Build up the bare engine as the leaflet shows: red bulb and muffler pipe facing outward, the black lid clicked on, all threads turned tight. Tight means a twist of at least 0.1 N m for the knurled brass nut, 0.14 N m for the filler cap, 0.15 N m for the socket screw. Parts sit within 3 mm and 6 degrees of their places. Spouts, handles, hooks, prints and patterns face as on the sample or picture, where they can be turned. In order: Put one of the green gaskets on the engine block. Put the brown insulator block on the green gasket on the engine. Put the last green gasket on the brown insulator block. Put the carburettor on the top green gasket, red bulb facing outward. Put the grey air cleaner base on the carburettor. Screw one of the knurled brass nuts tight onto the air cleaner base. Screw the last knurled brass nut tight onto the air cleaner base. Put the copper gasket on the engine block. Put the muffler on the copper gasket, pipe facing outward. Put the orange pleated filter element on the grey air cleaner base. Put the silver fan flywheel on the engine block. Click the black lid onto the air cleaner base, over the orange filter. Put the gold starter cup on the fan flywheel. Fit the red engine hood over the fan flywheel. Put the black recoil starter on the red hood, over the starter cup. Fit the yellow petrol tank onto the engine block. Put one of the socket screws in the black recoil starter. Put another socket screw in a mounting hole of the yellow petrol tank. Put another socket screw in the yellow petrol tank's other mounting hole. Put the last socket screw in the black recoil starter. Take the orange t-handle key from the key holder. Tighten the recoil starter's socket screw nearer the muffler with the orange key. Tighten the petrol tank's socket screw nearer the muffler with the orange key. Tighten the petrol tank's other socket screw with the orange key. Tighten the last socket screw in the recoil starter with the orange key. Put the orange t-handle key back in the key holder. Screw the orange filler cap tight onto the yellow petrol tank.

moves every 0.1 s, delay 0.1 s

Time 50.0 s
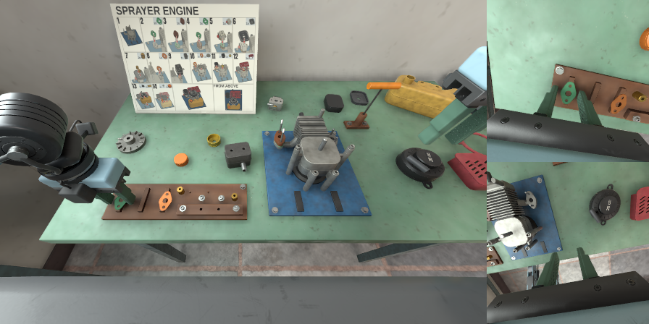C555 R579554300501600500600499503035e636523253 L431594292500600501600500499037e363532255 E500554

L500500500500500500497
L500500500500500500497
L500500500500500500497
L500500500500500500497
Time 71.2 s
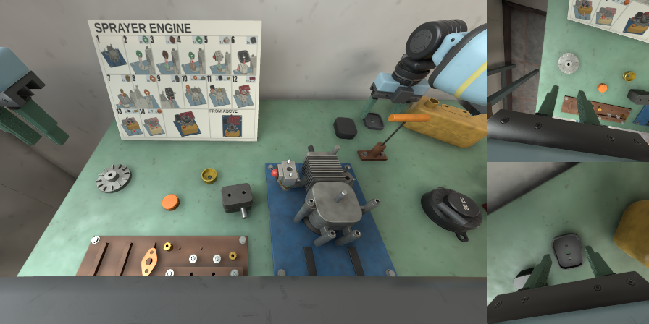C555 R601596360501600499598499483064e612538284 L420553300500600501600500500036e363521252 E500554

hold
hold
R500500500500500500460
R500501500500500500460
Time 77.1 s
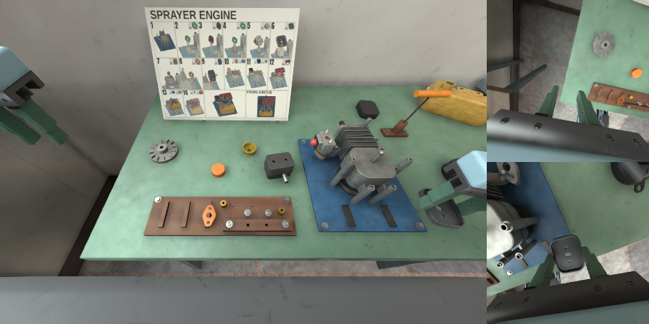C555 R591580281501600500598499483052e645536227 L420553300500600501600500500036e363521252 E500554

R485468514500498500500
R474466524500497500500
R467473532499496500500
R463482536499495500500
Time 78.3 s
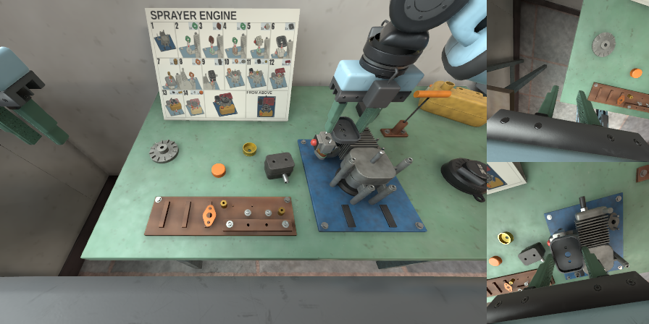C555 R550568319502600499600498501052e616526279 L420553300500600501600500500036e363521252 E500554

R497509505501499501500
R500503501
hold
hold
R500501499
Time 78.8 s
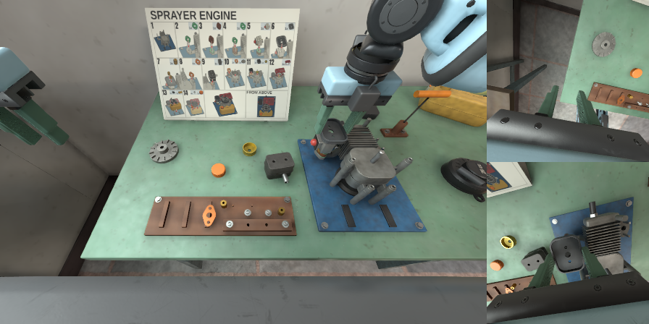C555 R548571322501600500600499502052e613528282 L420553300500600501600500500036e363521252 E500554

R500503499
R501504500500501500500
R501504500
R500504500
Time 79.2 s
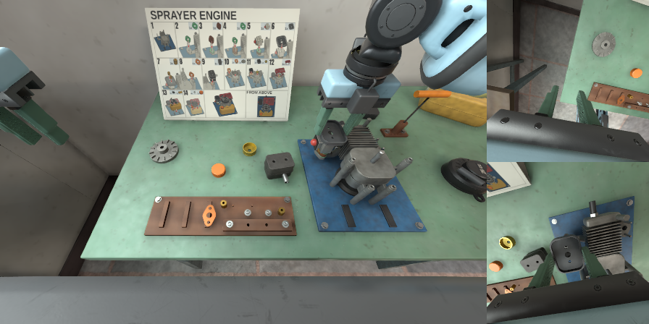C555 R548572321501600500600499501052e613529282 L420553300500600501600500500036e363521252 E500554

R500504500
hold
R500501500
hold
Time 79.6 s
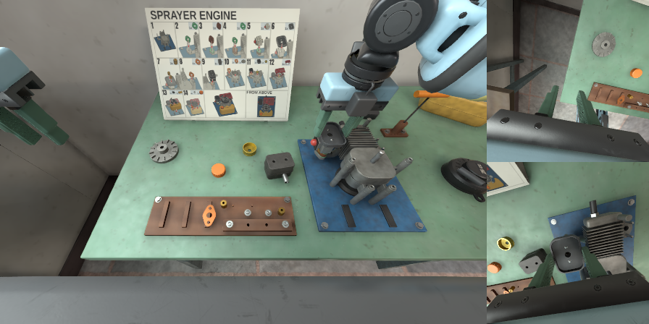C555 R548574321501600500600499501052e614530282 L420553300500600501600500500036e363521252 E500554

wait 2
R500503500
R500505500
R500505500
R500503500500500500510
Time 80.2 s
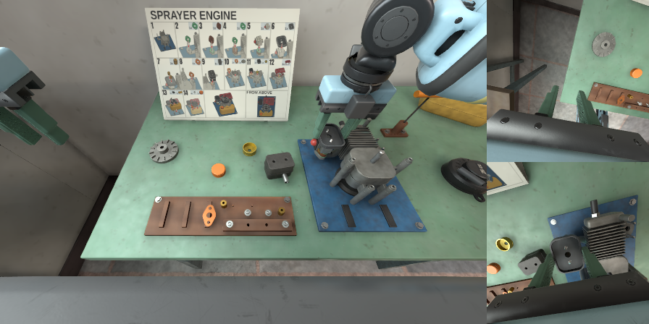C555 R548575321501600500600499501052e614530282 L420553300500600501600500500036e363521252 E500554

R500502500500500500507
hold
hold
hold
hold
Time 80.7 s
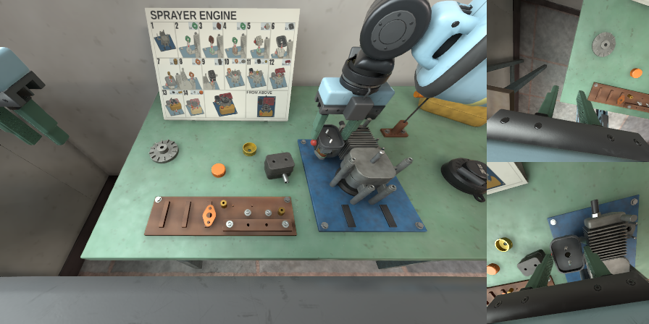C555 R548576321501600500600499501059e614531282 L420553300500600501600500500036e363521252 E500554

R497489498500497500500
R493479496500492500500
R482482490500481500500
R473492485500471500500e485493511
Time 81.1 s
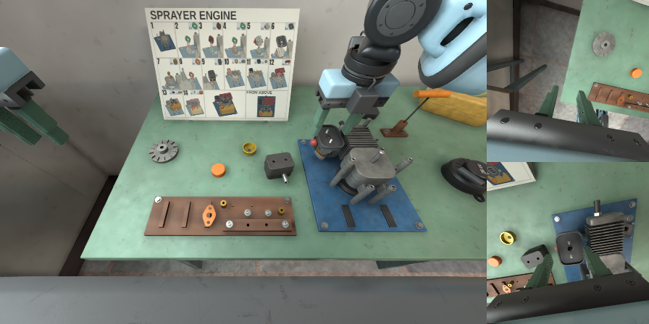C555 R546570320501600500599499510059e613529282 L420553300500600501600500500036e363521253 E500554

R468500482500466500500e483496511
R467503482500465500466e481499512
R467506482500465500500
R468509482500465500500
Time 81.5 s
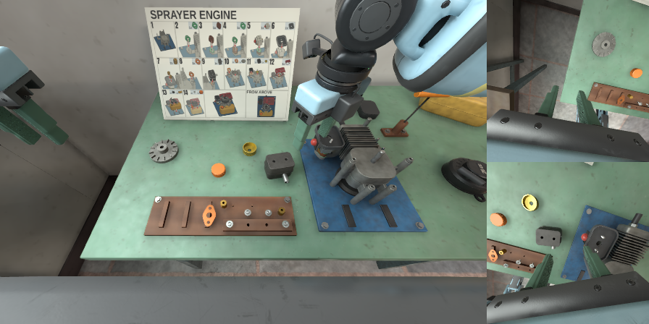C555 R532570312501600500582499558053e606527287 L420553300500600501600500500036e363521253 E500554

R468512482500465500500
R468513482500465500500
R468513482500465500500
R468513483500465500500e472506511
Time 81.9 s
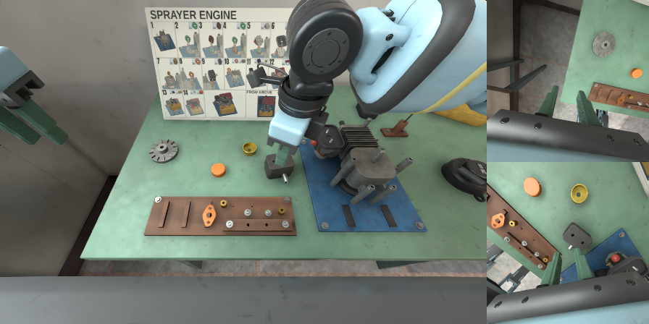C555 R518575304501600500540499591025e595530292 L420553300500600501600500500036e363521253 E500554

R468513482500465500500e471505510
R468513482500465500500e471507509
R468513482500466500500e469508508
R468513482500466500500e469507507
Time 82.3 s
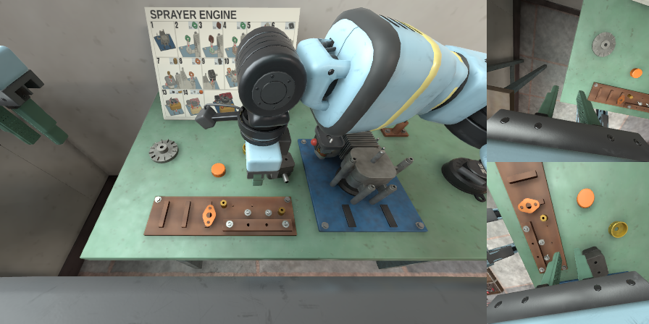C555 R504581296501600500488500599025e583533297 L420553300500600501600500500036e363521253 E500554

R468514482500465500500e467505505
R469513483500467500500
R477509487500475500500
R486506492499484500500
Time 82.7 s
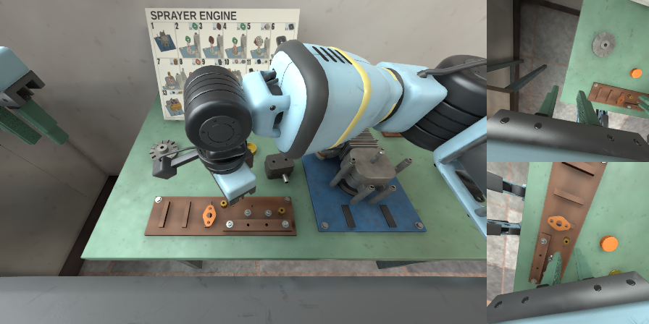C555 R491587289501600500442500581025e569536299 L420553300500600501600500500036e363521253 E500554

R494503497499493501500
R499501499500498501500
hold
hold
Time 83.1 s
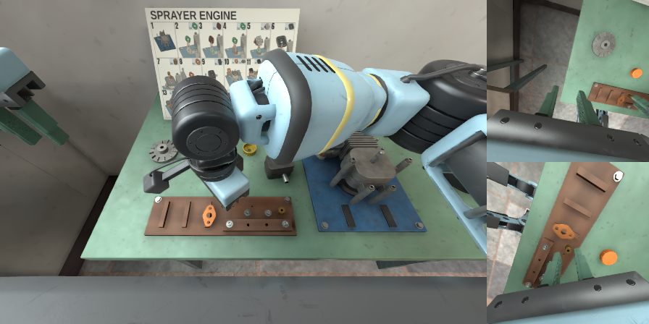C555 R489588287500600500434500575025e565538300 L420553300500600501600500500036e363521252 E500554

R500509501
R500518501
R500516500
R500509500
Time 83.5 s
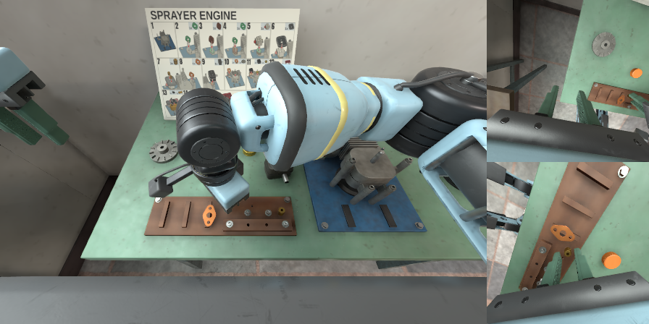C555 R489593287500600500434500575025e565540300 L420553300500600501600500500036e363521252 E500554

R500504500
R500502500
hold
R500500500500500500475
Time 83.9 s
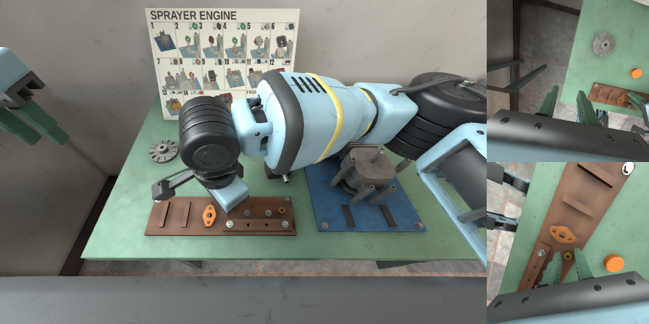C555 R489594287500600500434500575025e565541299 L420553300500600501600500500036e363521252 E500554

hold
hold
hold
hold
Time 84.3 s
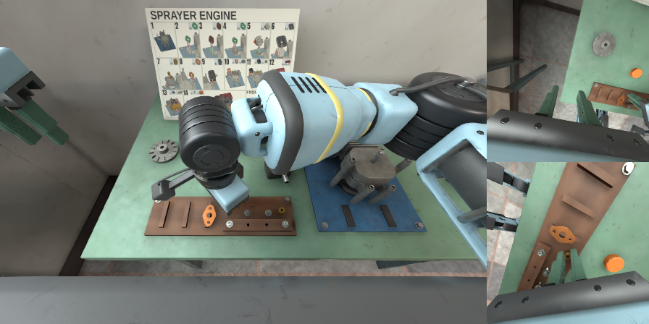C555 R489594287500600500434500575012e565541299 L420553300500600501600500500036e363521252 E500554

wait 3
R503488502500498500500
R509476506500494500500
R525473516500483500500
R542476525500473500500
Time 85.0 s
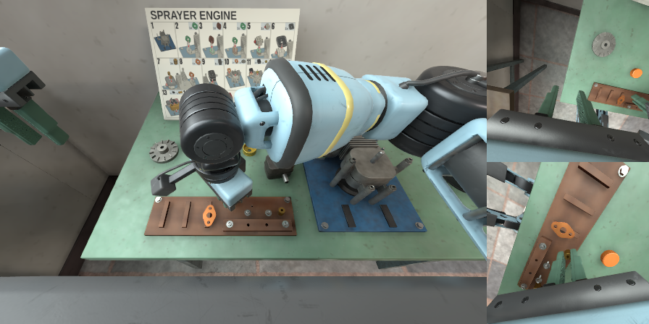C555 R490589289500600500431500572012e567539299 L420553300500600501600500500036e363521252 E500554

R550477530500468500500
R551479531500466500500e548489488
R550479531500466499500
R550479532500466499500
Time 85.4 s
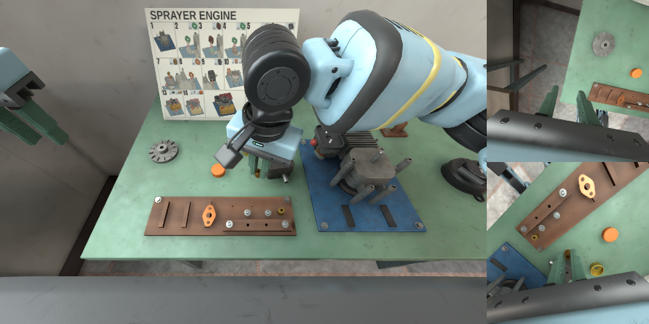C555 R510579301500600500406500535012e587534296 L420553300500600501600500500036e363521252 E500554

R550480531500466500500
R551480531500466500500e532488483
R551484532500465499500e530486482
R549490531501466499500e526493483
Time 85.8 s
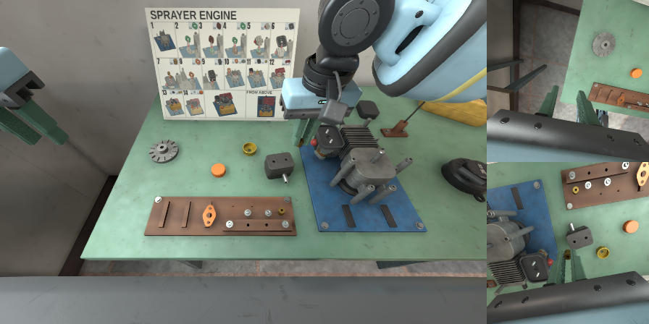C555 R532570315500600499401500485012e603531289 L420553300500600501600500500036e363521252 E500554

R536501522501475500500e517502489
R521508513500486500500e508505495
R508507505500494499500
hold
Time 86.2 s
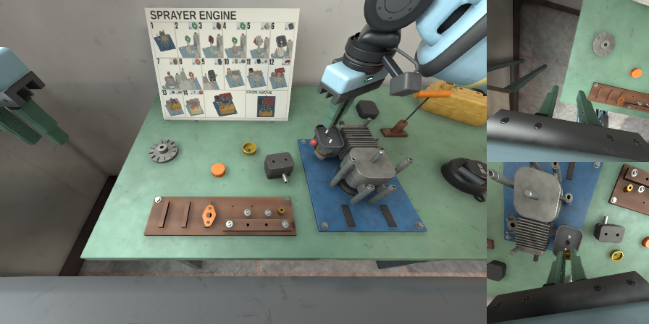C555 R548570325501600499413500450012e611530284 L420553300500600501600500500036e363521252 E500554

R499501500
hold
R500500500
hold
R500500500
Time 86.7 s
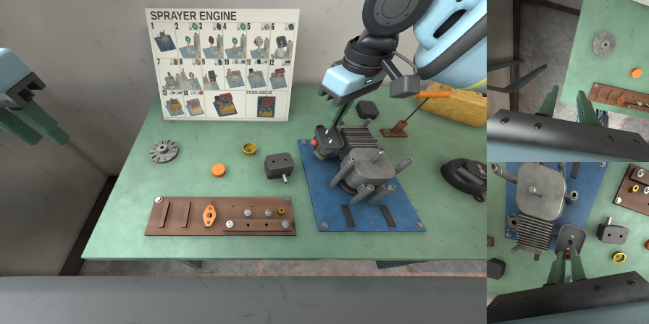C555 R548570325501600500414501449012e611531284 L420554300500600501600500500036e363521252 E500554

R499502501
R499504501
R500505500
R500504500
R500504500
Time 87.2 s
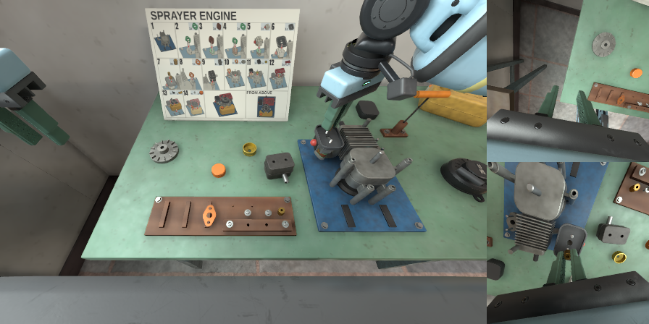C555 R548572325501600500414501449012e611532284 L420554300500600501600500500036e363521252 E500554

R500504500
R500500500
hold
hold
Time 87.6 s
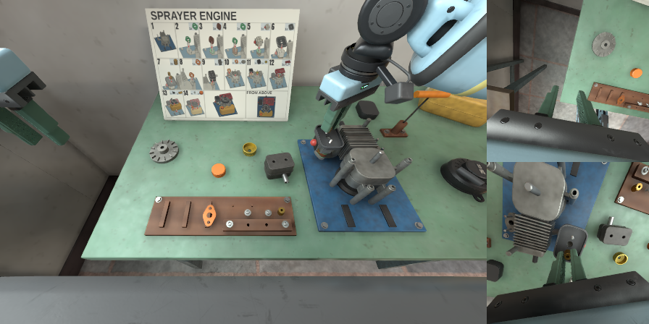C555 R548573325501600500414501449012e611532284 L420554300500600501600500500036e363521252 E500554

hold
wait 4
R501501500500499501500
hold
R500501500
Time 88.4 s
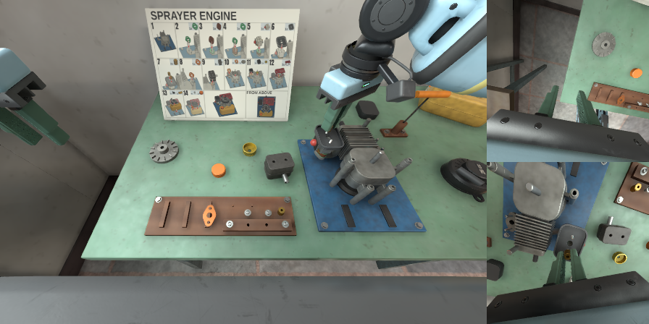C555 R548572325501600500414500448012e611532284 L420554300500600501600500500036e363521253 E500554

R499501500
R499502500
hold
hold
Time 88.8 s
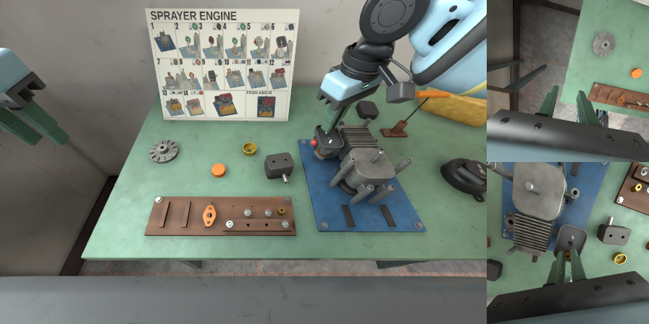C555 R548573325500600500415500448012e611532284 L420554300500600501600500500036e363521253 E500554

hold
hold
R500500500500501499500
R500501500
hold
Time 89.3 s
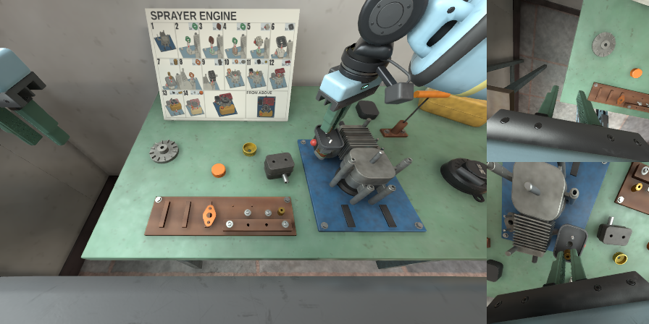C555 R548573325501600500414501449012e611532284 L420554300500600501600500500036e363521253 E500554

hold
hold
R499499500501521500500
R499499500501543500500
